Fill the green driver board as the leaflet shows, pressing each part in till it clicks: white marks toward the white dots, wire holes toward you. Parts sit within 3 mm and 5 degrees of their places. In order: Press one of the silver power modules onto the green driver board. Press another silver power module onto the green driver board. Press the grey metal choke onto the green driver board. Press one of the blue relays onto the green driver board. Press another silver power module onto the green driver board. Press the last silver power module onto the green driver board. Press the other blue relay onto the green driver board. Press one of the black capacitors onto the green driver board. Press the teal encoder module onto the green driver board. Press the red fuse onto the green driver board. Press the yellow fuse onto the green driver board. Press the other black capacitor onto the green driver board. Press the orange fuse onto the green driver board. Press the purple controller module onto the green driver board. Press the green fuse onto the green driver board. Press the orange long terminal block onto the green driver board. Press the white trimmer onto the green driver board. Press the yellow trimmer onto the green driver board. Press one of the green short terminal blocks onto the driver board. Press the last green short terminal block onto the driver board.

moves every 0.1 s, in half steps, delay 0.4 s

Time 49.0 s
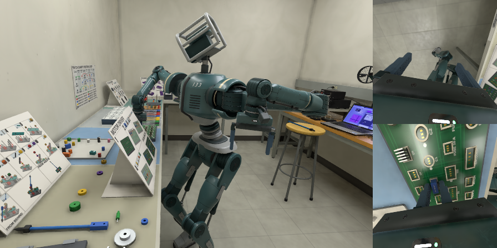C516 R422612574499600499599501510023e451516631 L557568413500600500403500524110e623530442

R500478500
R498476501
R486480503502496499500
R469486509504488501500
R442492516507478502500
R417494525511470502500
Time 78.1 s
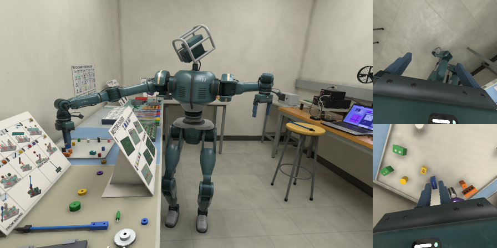C516 R337612515501600499581499441020e385551573 L614568545500600500415500447110e639530613

R500510500
R500504500
hold
hold
R500500500500500500487
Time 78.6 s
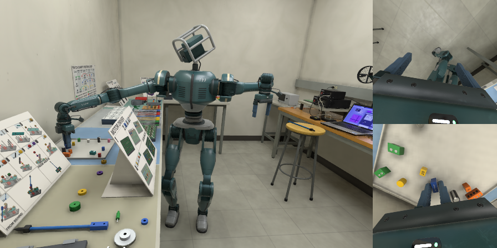C516 R336616515500600499581500441020e385552572 L614568545500600500415500447110e639530613

hold
hold
hold
hold
hold
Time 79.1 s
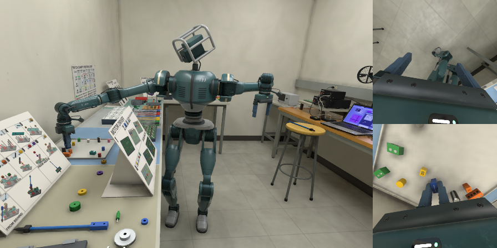C516 R336617515500600499581500441013e385552572 L614568545500600500415500447110e639530613

R500486500
R502474501500498500500
R511462505500494500500
R526460511500488500500
R550462525500478500500
R573468537498466499500
R589472545499458497500
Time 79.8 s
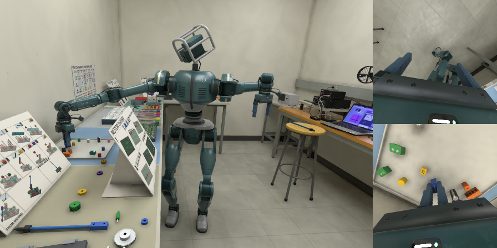C516 R336615515500600499581500441012e385551573 L614568545500600500415500447110e639530613

R601478548502454496500
R609484550501452498500
R610488553501450498500
R608490552501450498500
R605494550499452497500
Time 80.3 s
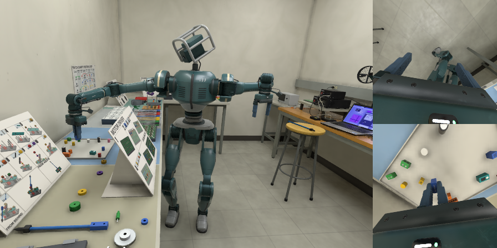C516 R351604522498600498593501463012e379544593 L614568545500600500415500447110e639530613

R606498551500452496500e506464537
R604500548501452498500
R593502542501458498500
R578506537501464498500
R551510523501476498500
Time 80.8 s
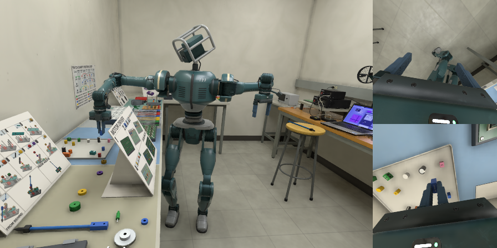C516 R378601534498600498600502503012e379529609 L614568545500600500415500447110e639530613

R529510513500486500500
R513508504498494499500
R505504503
R502500501500498500500
hold
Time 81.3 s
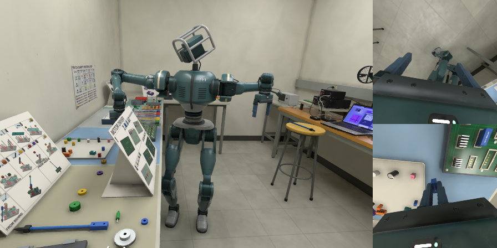C516 R403602546500600499591501541012e380524614 L614568545500600500415500447110e639530613

hold
hold
B501502498
B503506492
B505512483
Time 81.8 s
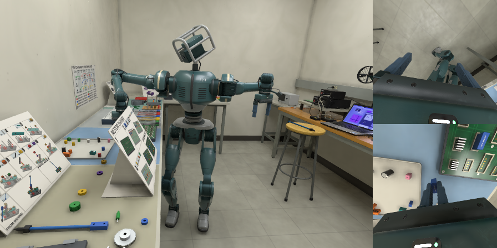C516 R405603547500600498590501544012e380524614 L614568545500600500415500447110e639530613

B508519475
B510524468
B512529461
B514532456
B516534454
B516534453
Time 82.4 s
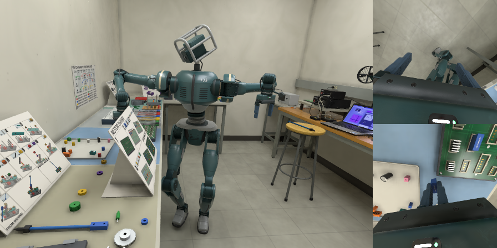C516 R406603549500600498591501540012e385524617 L615568538500600500413500450110e644530605

B515534454
B514532456
B513529460
B511525465
B508520473
